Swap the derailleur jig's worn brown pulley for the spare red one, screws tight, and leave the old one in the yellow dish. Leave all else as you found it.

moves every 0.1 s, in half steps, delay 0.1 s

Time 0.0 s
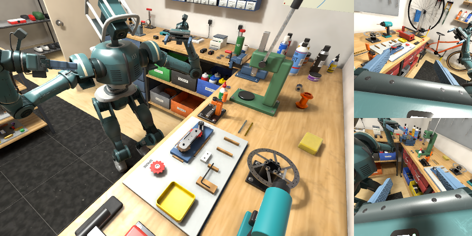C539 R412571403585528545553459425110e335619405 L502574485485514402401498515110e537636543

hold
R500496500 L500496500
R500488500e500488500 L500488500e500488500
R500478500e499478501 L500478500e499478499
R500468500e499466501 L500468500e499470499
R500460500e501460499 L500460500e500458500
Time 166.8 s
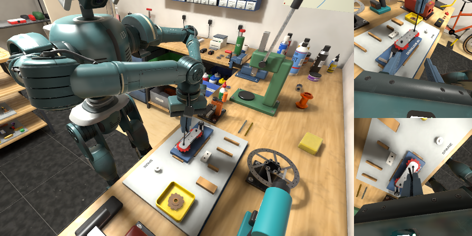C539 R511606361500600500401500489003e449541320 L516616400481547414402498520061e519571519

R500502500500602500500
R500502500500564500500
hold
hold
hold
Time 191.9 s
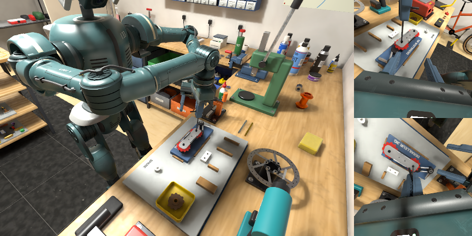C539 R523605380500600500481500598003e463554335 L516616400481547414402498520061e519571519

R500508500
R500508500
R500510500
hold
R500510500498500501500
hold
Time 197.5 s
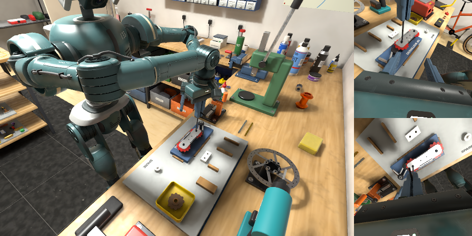C539 R524604380500600499424499435003e463547336 L516616400481547414402498520061e519571519

R500500500500382500500
R500500500500382500500
R500500500500382500500
R500500500500382500500
R500500500500382500500
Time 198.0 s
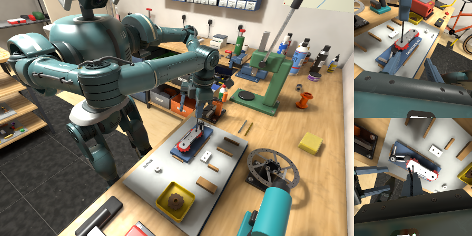C539 R524604380500600500525500403003e463549335 L516616400481547414402498520061e519571520

R500502500498382501500
R498502501498382501500
R499500503501382502500
R500498500501382502500
R500500500500382500500
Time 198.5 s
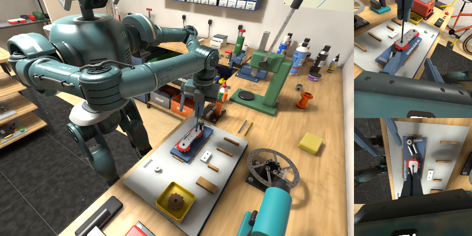C539 R524604380500600500598500479003e463551335 L516616400481547414402498520061e519571520

R500500500500382500500
R500500500498382501500
R500500500498382501500
R500500500500382500500
R499500498500382500500
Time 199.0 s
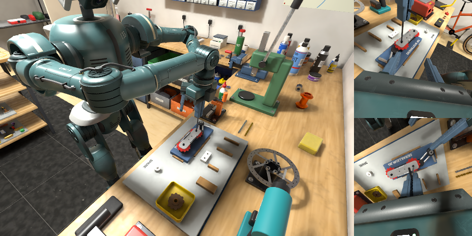C539 R524604380500600500562500578003e463553335 L516616400481547414402498520061e519571519

R499500498500382500500
R500502500498390501500
R500504500498432501500
R500508500500474500500
R500510500
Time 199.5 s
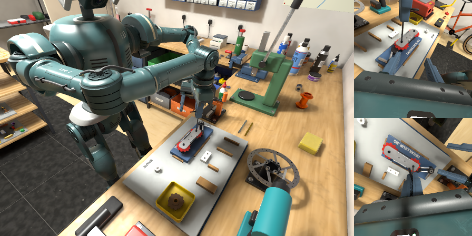C539 R523605380500600499481501598003e463554335 L516616400481547414402498520061e519571519

R500508500
R502506499
hold
hold
R500504500500550500500
R500504500500600500500
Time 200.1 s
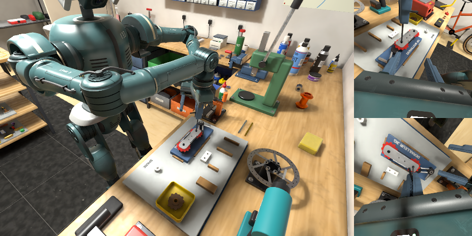C539 R523606380500600500485500599003e463555334 L516616400481547414402498520061e519571519

R500504500500618500500
R502504499500618500500
R502504499500620500500
R502504499499620498500
R502504499499620498500
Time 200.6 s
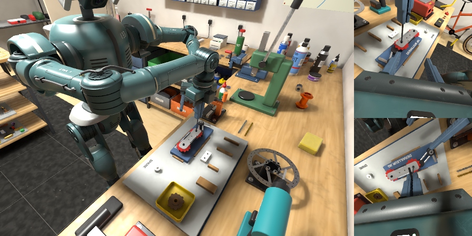C539 R523606380500600500581500559003e463554335 L516616400481547414402498520061e519571519

R502504499499620498500
R502504499500620500500e497490499
R502504499500620500500
R501504497499620498500
R501504497497620499500
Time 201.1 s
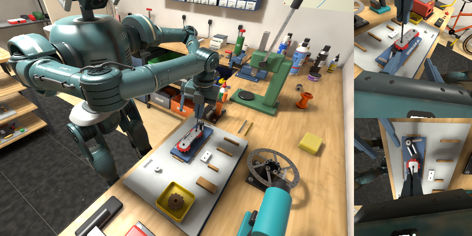C539 R524606380500600500589500454003e463552335 L516616400481547414402498520061e519571520

R501504497500620500500
R501504497500620500500
R499504498498620501500
R499504498498620501500
R499504498498620501500
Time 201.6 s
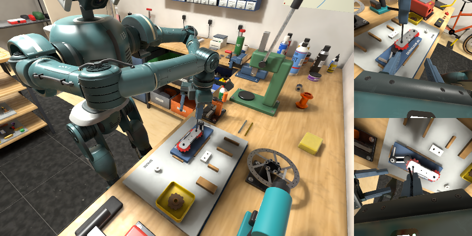C539 R524606380500600500498500400003e463550335 L516616400481547414402498520061e519571520

R499504498500620500500
R499504498500620500500
R500504500498620501500
R500504500498620501500
R500504500500620500500
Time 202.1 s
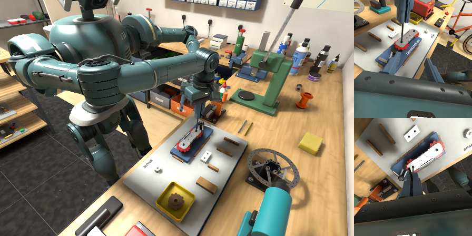C539 R524606380500600500409500458003e463548335 L516616400481547414402498520061e519571520

R499504498500618500500
R500502500500612500500
R500496500500572500500
R500490500500518500500
R500488500500456500500
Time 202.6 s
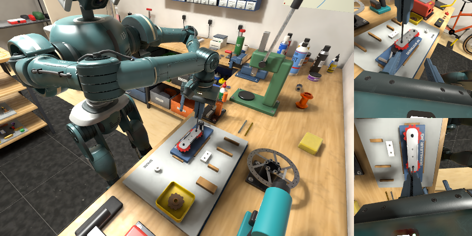C539 R524606380500600500409500540003e463546336 L516616400481547414402498520061e519571520

R500494500500406500500
R500500500500386500500
R500500500500382500500
R500500500500382500500
R500500500500382500500
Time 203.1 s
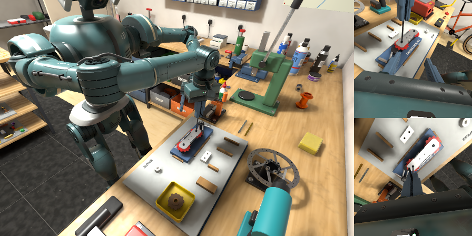C539 R524605380500600500412500453003e463547335 L516616400481547414402498520061e519571520

R500500500500382500500
R500502500500384500500
R500500500500382500500
R500500500498382501500
R500500500498382501500
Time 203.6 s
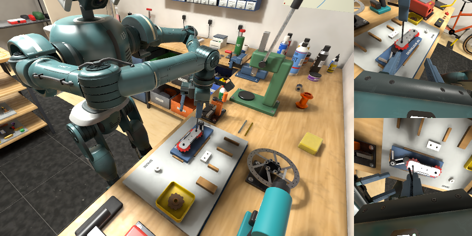C539 R524604380500600500503500400003e463550335 L516616400481547414402498520061e519571520

R501500502500382500500
R501500502500382500500
R500500500500382500500
R498500501500382500500
R497500499501382502500
